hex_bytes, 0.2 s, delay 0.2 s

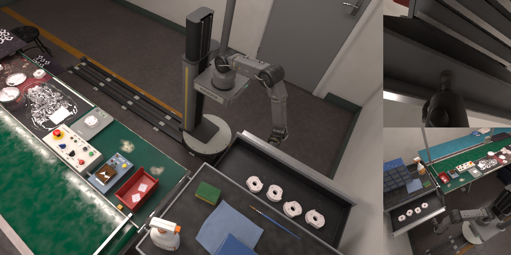R 430 1081 615, -60 0 -80, 61 65 -45, 40. Base. Camera 1192, 3 80 59, 100 -4 0

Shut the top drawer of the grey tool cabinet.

7F57F7A1A800800800000800800800
